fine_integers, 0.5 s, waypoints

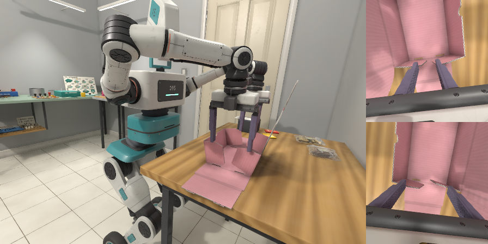R 495 -141 900, -1 15 -99, 100 1 -1, 112. L 499 86 897, 1 -15 -99, -100 1 -2, 46. Base. Camera 648 -676 1090, -52 82 -24, 83 55 5
49452,-14129,90027,-21263,-21480,-1467,11173,49865,8582,89728,21373,-21686,1735,4582,0,0,0

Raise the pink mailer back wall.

49565,-14269,89061,-21282,-21440,-1276,10583,49746,11495,91228,19932,-23528,1827,4634,0,1,2
